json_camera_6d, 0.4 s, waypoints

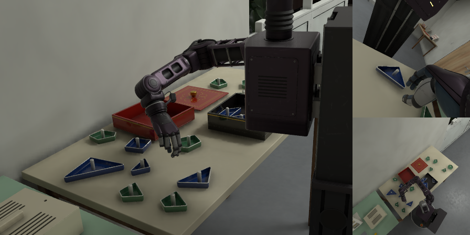R -12 99 1238, 8 94 35, 49 26 -83, 19, tips 12 23 105, 20 55 106, 5 55 106, -8 34 55, -17 33 50. Base. Camera 673, -8 -91 -40
{"arm": {"position": [-0.012, 0.099, 1.238], "rotation": [0.867, -0.236, 0.440, 0.493, 0.265, -0.829], "gripper": 0.019, "thumb": [0.012, 0.023, 0.105], "index": [0.020, 0.055, 0.106], "middle": [0.005, 0.055, 0.106], "ring": [-0.008, 0.034, 0.055], "little": [-0.017, 0.033, 0.050]}, "base": [0.000, 0.000, 0.000]}

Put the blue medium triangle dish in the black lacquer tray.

{"arm": {"position": [0.063, 0.132, 1.212], "rotation": [0.657, -0.347, 0.669, 0.745, 0.165, -0.646], "gripper": 0.020, "thumb": [0.013, 0.023, 0.105], "index": [0.020, 0.055, 0.106], "middle": [0.005, 0.055, 0.106], "ring": [-0.008, 0.034, 0.055], "little": [-0.018, 0.033, 0.049]}, "base": [0.000, 0.000, 0.000]}
